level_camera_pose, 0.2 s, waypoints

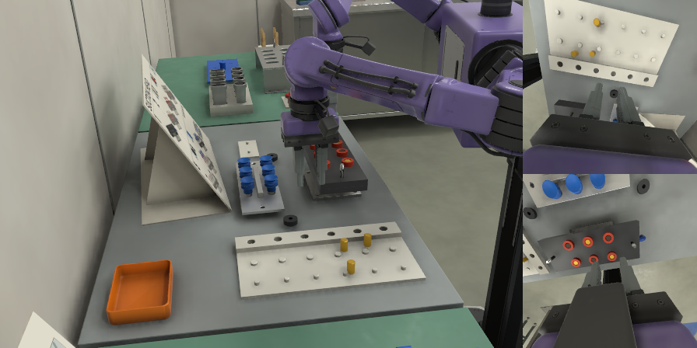R 130 420 1179, -1 100 0, -10 0 100, 36. L 65 449 887, 0 100 0, -100 0 -10, 28. Base. Camera 595, -2 44 90, 100 5 0
R532605545499600500490500600036 L516612472500600500400500490028 B500500500

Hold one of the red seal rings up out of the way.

R528612545
